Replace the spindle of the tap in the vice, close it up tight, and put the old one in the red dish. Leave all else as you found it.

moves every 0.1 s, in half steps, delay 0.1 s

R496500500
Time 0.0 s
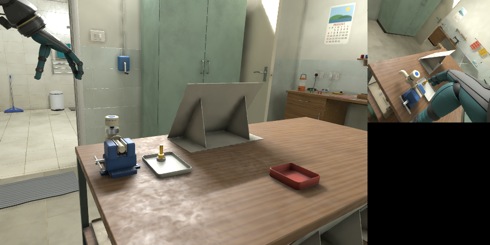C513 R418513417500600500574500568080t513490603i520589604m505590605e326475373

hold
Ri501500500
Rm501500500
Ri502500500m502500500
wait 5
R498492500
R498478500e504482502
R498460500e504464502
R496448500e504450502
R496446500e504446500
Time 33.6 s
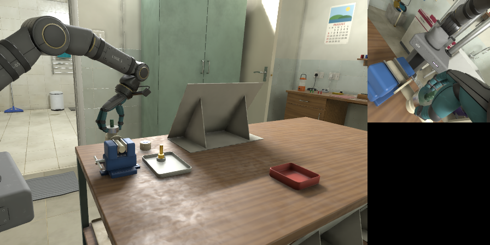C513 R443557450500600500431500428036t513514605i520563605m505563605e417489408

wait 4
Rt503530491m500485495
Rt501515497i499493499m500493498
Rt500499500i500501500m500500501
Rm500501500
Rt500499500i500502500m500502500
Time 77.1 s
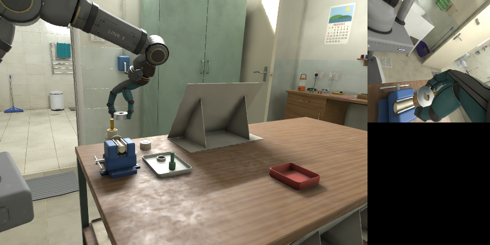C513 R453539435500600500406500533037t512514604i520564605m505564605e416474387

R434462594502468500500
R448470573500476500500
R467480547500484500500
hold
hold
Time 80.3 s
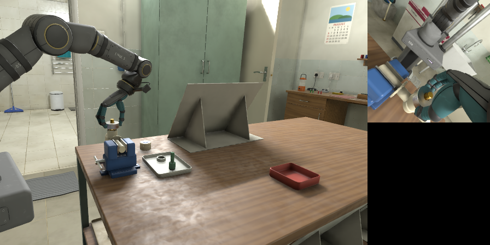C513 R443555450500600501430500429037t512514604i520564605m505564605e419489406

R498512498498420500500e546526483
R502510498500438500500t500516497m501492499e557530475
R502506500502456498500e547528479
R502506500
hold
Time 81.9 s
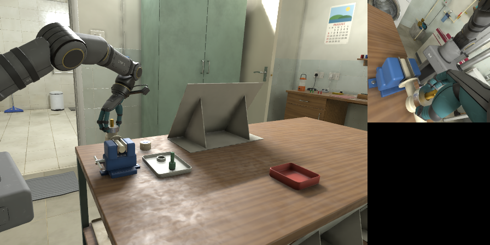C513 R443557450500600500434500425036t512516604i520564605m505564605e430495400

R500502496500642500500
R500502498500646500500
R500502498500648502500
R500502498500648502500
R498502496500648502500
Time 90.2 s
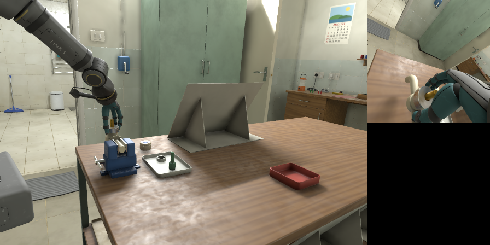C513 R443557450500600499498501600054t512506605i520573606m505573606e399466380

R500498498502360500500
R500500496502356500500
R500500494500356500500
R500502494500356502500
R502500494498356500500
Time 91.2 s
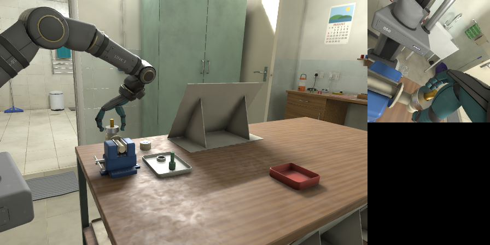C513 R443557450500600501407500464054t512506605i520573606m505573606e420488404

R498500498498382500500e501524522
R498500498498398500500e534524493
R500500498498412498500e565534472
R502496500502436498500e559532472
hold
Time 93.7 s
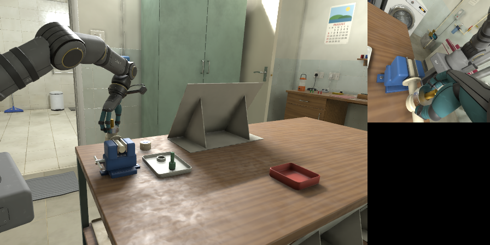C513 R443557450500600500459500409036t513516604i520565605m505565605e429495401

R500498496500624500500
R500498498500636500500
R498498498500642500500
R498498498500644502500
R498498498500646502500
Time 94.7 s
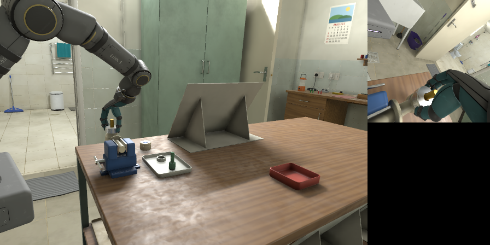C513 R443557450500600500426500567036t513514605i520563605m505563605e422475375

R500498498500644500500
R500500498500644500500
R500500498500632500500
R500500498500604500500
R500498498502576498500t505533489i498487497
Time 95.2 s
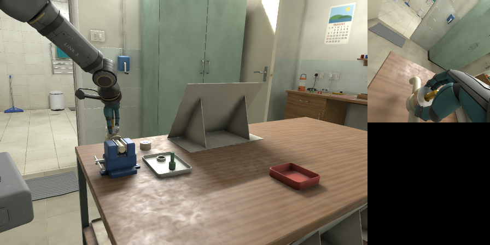C513 R443558450499600499516501599036t511514604i520562605m505563605e400466374

R498498498502558498500
R498498498500550498500
R498498498500548500500
R498498498500548500500
R498498498502550500500
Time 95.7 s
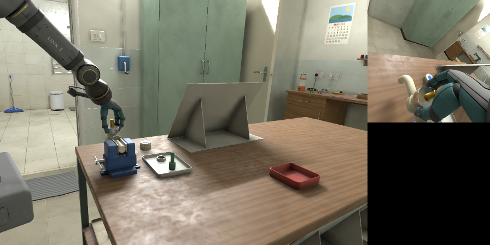C513 R443558450499600499554501584036t511515604i520563605m505563605e394465375

R500498498500550500500
R500498498500552500500
R500498498500552498500
R502498498500554498500
R502498500500574498500t507531490e501506534
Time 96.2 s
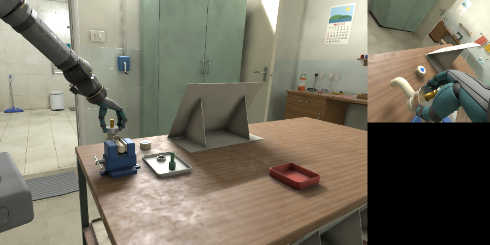C513 R443558450499600501582501557036t510515604i520564605m505564605e392465376

R502498500498604498500
R502498500498626498500
R500498500498640498500
R500498500498644498500
R500498498498644498500
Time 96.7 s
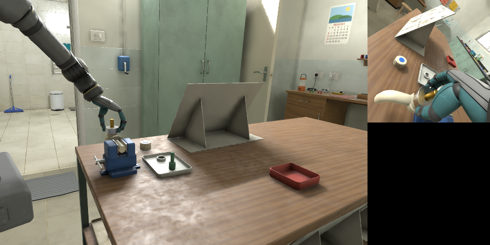C513 R443558450499600501599501487036t512515604i520563605m505564605e395469389

R500498498498644500500
R500498498498644500500
R500498498498644502500
R500498498498644502500
R500498498498644502500e557570555
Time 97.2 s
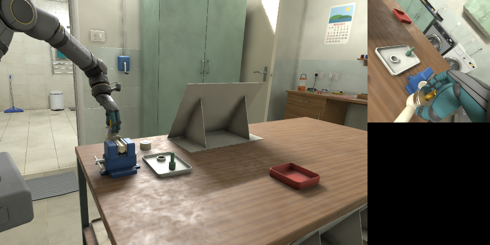C513 R443558450500600501533501405036t512515604i520564605m505564605e403480406

R500498498498642502500
R500500498498628502500e543552529
R500500496498610502500e503542536
R500500496498596502500e467544551
R500498498500576502500e449546555
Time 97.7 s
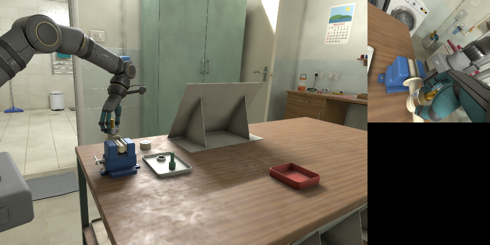C513 R443558450500600500454500411036t513515604i520564605m505564605e408490414

R500496500502548500500
R500496500502524500500
hold
Ri497485497
hold
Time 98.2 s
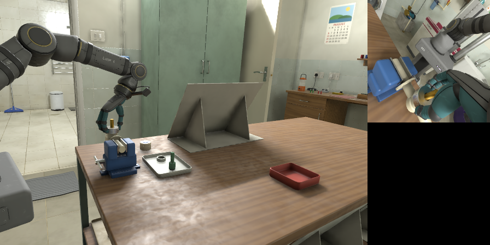C513 R443558450500600500431500427036t513515604i520564605m505564605e403494419

Rt504527492i498486497m500487496
Rt501512498i500494499m500494499
Rt499500500i501500500m501500500
Rt499499500i501501500m500501500
Rt499498500i500501500m500501500
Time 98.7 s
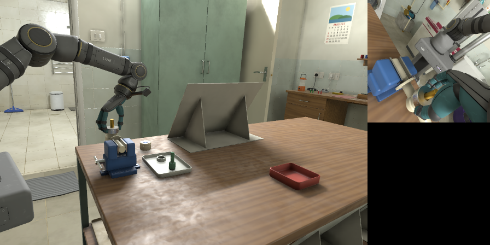C513 R443558450500600500431500427041t513513605i520567605m505566606e403494419

Rt500498500i500502500m500502500
Rt500496500i500504500m500504500
Rt500492500i500508500m500509500
Rt500494500i500506500m501506500
Ri500502500m501502500
R498500496500498500500
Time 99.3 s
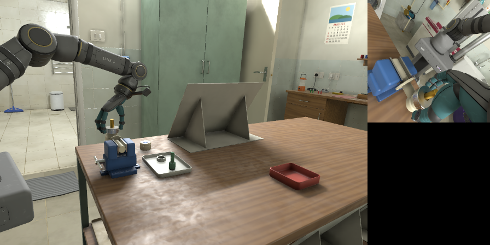C513 R443558450500600500431500427055t513506605i520574606m505574606e403494419

R498500496500478500500
R500500498500450500500t499500500
R500498498502416500500
R500498498502388500500
R498498498500368500500
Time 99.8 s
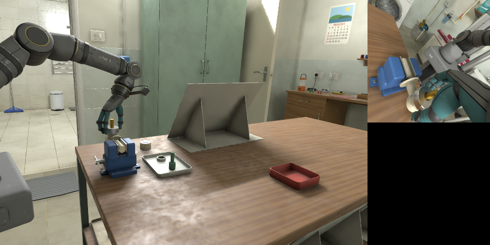C513 R443558450499600501463501407054t512506605i520573606m506573606e399492419

R498498498500358498500
R500498498500356498500
R500498498500356498500
R500498498500354498500
R498498498500354498500
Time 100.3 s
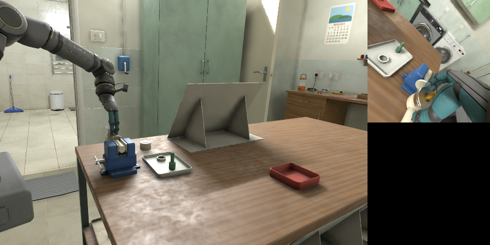C513 R443558450499600501558501418054t512506605i520573606m506573606e386480409

R498498498500354498500
R496500498500354498500
R496500498500356500500
R496502498500356500500
R496500496500370500500
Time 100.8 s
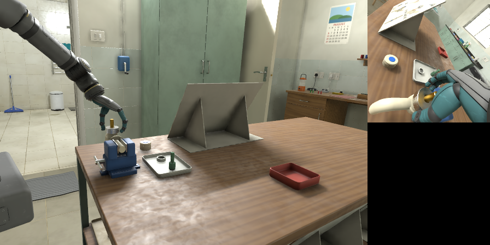C513 R443558451500600500600500506054t512506605i520573606m506572606e386467388

R496500496502388500500
R496500496502402500500
R498498496502416500500
R500498498502430500500
R502496498502442500500
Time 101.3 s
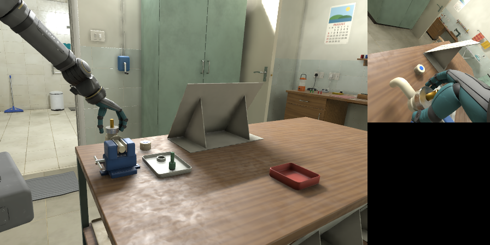C513 R442558450499600499573501569054t512506605i520573606m506572606e390464377

R504496498502450498500
R504496496502452498500
R502498498502452498500
R500498498500442500500
R500498500502424500500e534506509
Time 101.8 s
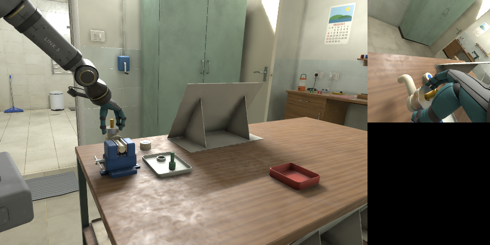C513 R443558450500600499540501592054t512506605i520573606m506572606e393465377

R500496500502408500500
R500496500504392500500
R500496500504376500500
R500498500504364502500
R500500496502358502500
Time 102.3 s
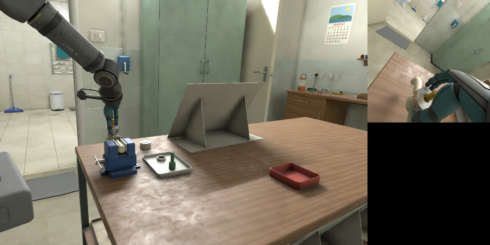C513 R443557451500600500471500596054t512506605i520573606m506572606e404468382

R500500494500356502500
R500500494500356500500
R502500494500356500500
R502502496500356500500
R502502496500356500500
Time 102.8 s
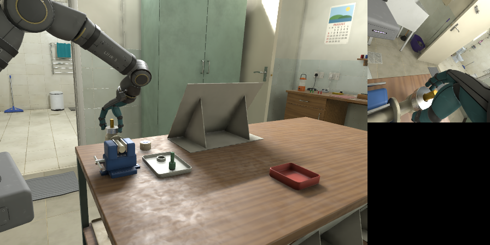C513 R443557451500600501403500526054t512506605i520573606m506572606e419480394

R502500496498356500500
R500500496498356498500
R500500498498358498500e482540560
R498500498500370498500
R498500498498388500500e504520516
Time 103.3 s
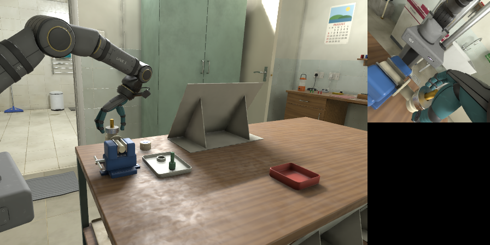C513 R443558450499600501431500427054t512506605i520573606m506572606e420490405

R498502496498402500500e540528487
R502498498500422498500e563536472
R502494500502450498500
hold
R500496500502490498500
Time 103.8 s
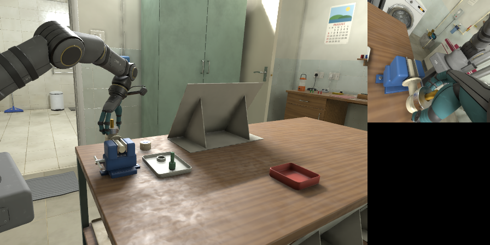C513 R443558450499600500467500406054t512506605i520573606m506572606e428494402

hold
hold
Rt500501500i500499500m500498500
R498498498t500505500i500496500m500495500
Rm500495499
Ri500496500m500494499
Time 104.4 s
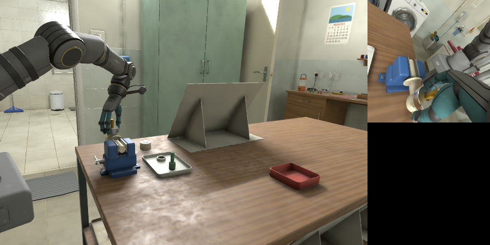C513 R443558450500600500468500405047t512509605i520570606m506569606e428494402

Rt500504500i500495500m500494500
Rt500504500i500495500m500495500
Rt500504500i500495500m500501500
Rt500504500i500499500
Rt501508499i499495499m500494499
Rt502519496i498489498m499488497
R500500498500502500500t503529491i498483496m499483495
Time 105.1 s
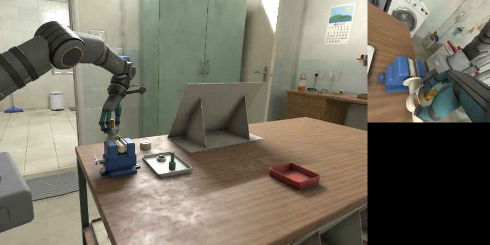C513 R443558450500600500468500405038t513514604i520565605m506565605e428494402

R500500498500522500500t503529491
R500498498500550500500t503530490i498482496m500483495
R500498496500586500500
R500500496500614500500
R500500496500632500500e531492451
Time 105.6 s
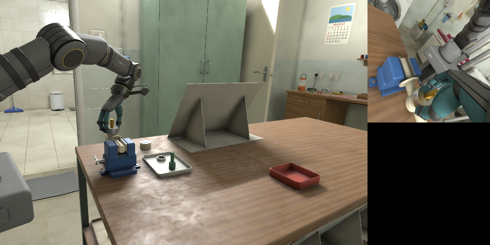C513 R443558450500600500428500431036t512515604i520564605m506564605e430495400

R500498498500640500500
R500498498500644502500
R500498498502644502500
R500498498502644502500
R500498498500644502500
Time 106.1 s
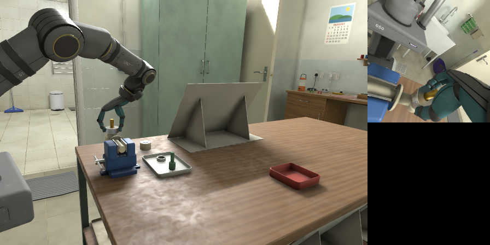C513 R443558450500600500401500513036t513514604i520563605m506563605e432487385

R500498498500646502500
R500498498500646502500
R500498496500644500500
R498500496500644500500i499486496m499487495
R498500496500644500500
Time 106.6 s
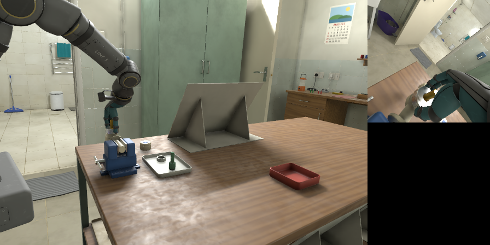C513 R443558451500600500468500595036t512513604i520562605m505562605e416471373

R498500496500642500500
R500500496500620500500
R500498496502590498500
R498498496502566498500
R498498498500552498500
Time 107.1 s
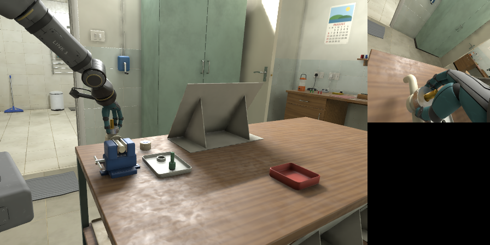C513 R443558450500600500540500592036t511514604i520563605m505563605e398465374

R498498498500548500500
R498498498500548500500
R498500498500548500500
R498498498500548500500
R498498498500548498500
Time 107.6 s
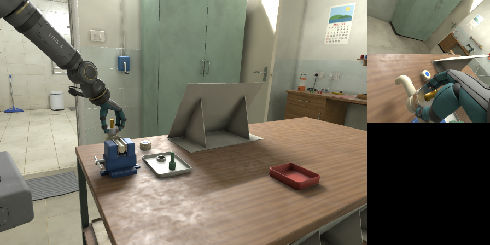C513 R443558450498600500568501573036t510514604i520563605m505563605e393464375

R500498498500550498500t507532490i498485497m500485495
R500498498500550498500
R500498498500560498500
R500498500498586498500e501510542
R500498500498612498500
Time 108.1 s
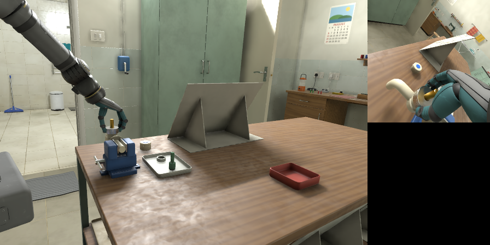C513 R443558450498600501593501536036t512515604i520564605m505564605e393465378

R500498502498632498500
R500498500498640498500
R500498500498644498500
R500498500496644498500
R500498500496644500500
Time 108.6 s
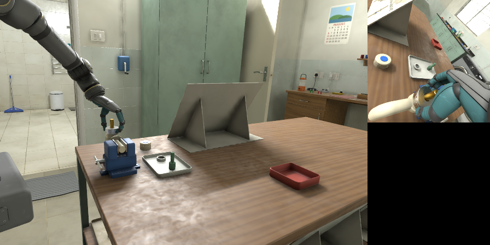C513 R443558450499600501587501451036t511515604i520563605m505563605e396471395

R500498500498644500500
R500498500498644500500
R500498500498644500500
R500498500498644502500
R500498500498638502500
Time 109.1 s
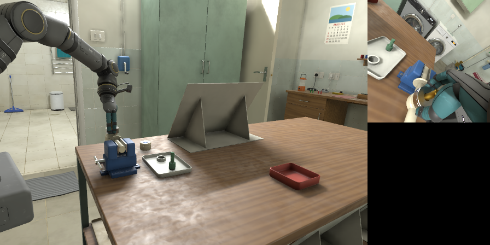C513 R443558450501600501504501400036t511515604i520564605m505564605e405484410

R500500498498620502500t507531490i498483496e535548527
R500500498498602502500e499542536
R500500496498590502500e465546549
R498498500500566502500t511531490m499484495e455542547
R498496502502540500500
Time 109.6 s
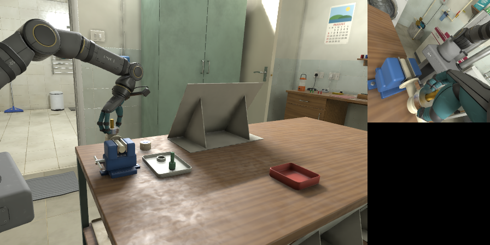C513 R443558450500600499437499422035t507515604i522561605m506564605e405493417

hold
R496498502502506500500t514531490m499483495
hold
Rt515531490
Rt510521495i497490498m500489497
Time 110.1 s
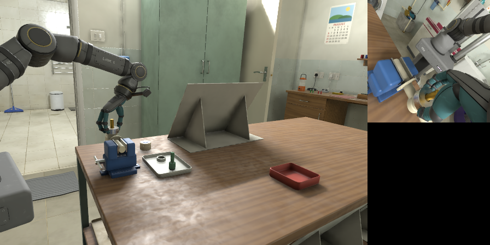C513 R443558450500600500432500427035t508515604i522562605m505564605e403494419

Rt502505500i499498500m500497500
Rt499499500i500501500m500501500
Rt499499500i500501500m499501500
Rt499498500i500501500m500502500
Rt500498500i499501500m500502500
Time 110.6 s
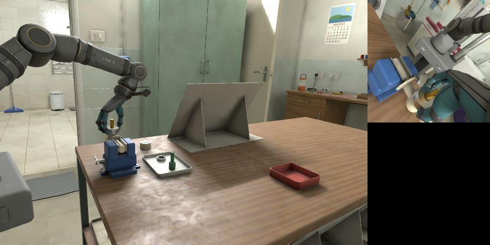C513 R443558450500600500431500427040t507513604i523565606m505567606e403494419

Rt501493500i499505500m500506500
Rt503492500i499508500m500507500
Rt504494500i498507499m500504499
Rt504498501i498503500m500501500
R500498496500492500500t503500500
R500498496500472500500i499499500
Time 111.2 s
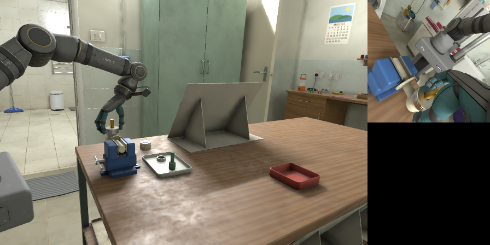C513 R443558450500600500432500427054t512506605i521573605m505572605e403494419

R500498498500444500500
R500498498500414500500
R500498498500392500500
R498498498500380500500
R498498498500374500500
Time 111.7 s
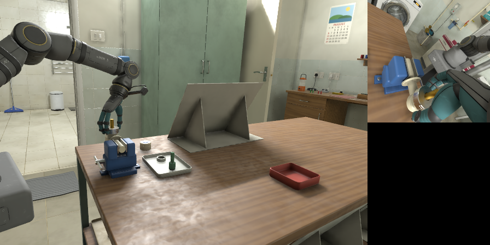C513 R443558450500600500474500404053t513506604i520572605m505572606e395491419

R498498498500372498500
R500498498500384498500
R498500498500420498500
R498500498500456500500
hold
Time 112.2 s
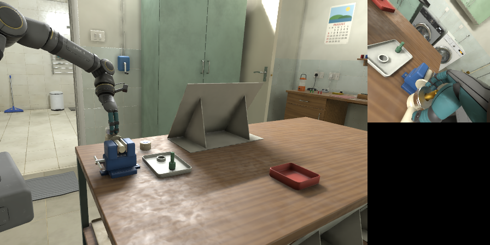C513 R443558450500600500549500413053t513506604i520572605m505572606e386482411

hold
hold
Rt500502500i500499500m500499499
Rt500506500i500495500m500495499
Rm500495500
Rt500506500i500495500m500495500
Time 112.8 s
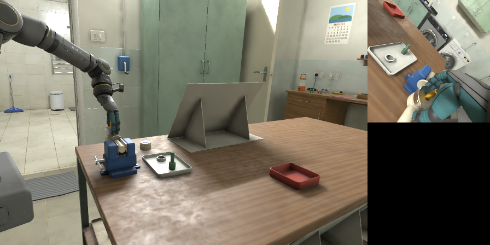C513 R443558450500600500551500414047t513509604i520569605m505569605e386481411

Rt500505500i500495500m500496500
Rt500504500i500495500m500495500
Rt500504500i500501500m500501500
Rt500507499i500497499m500497499
Rt501519497i499491499m500491498
Rt502528492i498484497m500485496
R500498496500502500500t503528491i498484497m500485495
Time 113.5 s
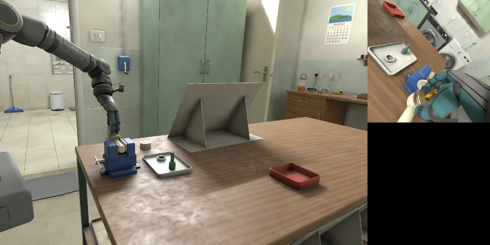C513 R443558450500600500551500414037t513516604i520565605m505565605e386481411

R500498496500516500500t503530490i498482496m500483495
R500498496500536500500
R500498496500564500500
R500498496500586500500t505530490
R498498496500576500500
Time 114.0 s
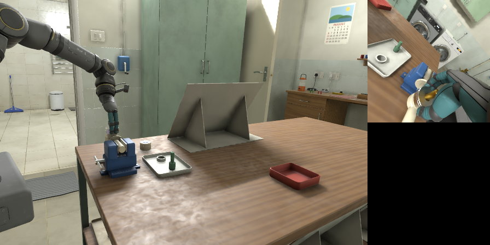C513 R443558450500600500518500402035t505516604i521563605m507565605e389486415

R498498496500550500500t512530490i497485497
R496498498
R498498498t517530490m497483495
Rt518530490i496485496
hold
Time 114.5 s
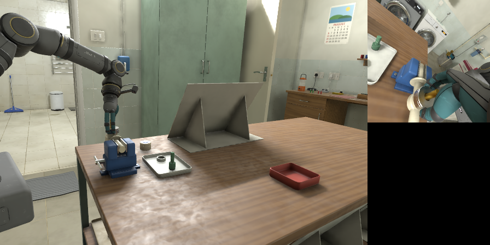C513 R443558450500600500504500400034t504517603i522563605m505565605e392489417

Rt512520495i497489498m499489497
Rt502505500i499497500m501497500
Rt496500499i500501500m501501500
Rt497500499i500502500m501501500
Rt498499500i500502500m500502500
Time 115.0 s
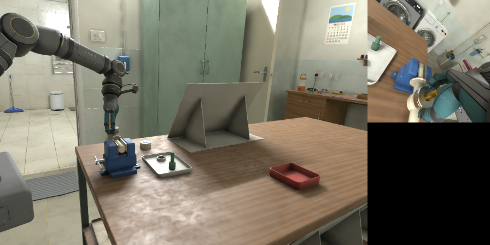C513 R443558450500600500503500400039t504515603i523566605m506567606e392489417

Rt499499500i500502500m500502500
Rt502492500i499506500m500507500
Rt505488501i498512500m500511500
Rt507489501i498509500m500509500
Rt506494501i498504500m499503500
Rt504498500
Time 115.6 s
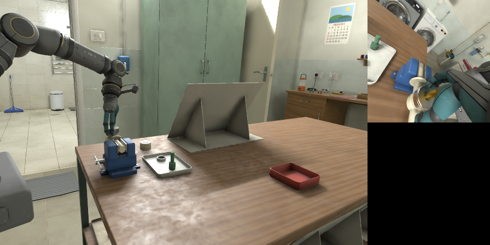C513 R443558450500600500503500400061t509504605i521577605m506577606e392489417

Rt503500500
R500494498500496500500
R500482498500484500500
R500462496500466500500
R500432496500438500500
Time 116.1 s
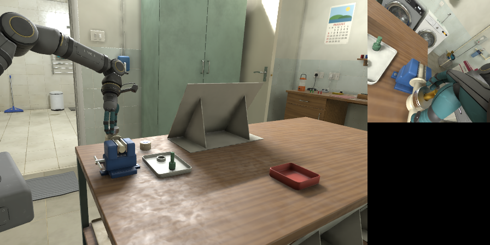C513 R443555450500600500514500401061t512503605i520576605m505576606e391487416

R506416504500418500500
R523432531500408500500
R544466559500410500500
R564510584500418500500
R574540596500426500500
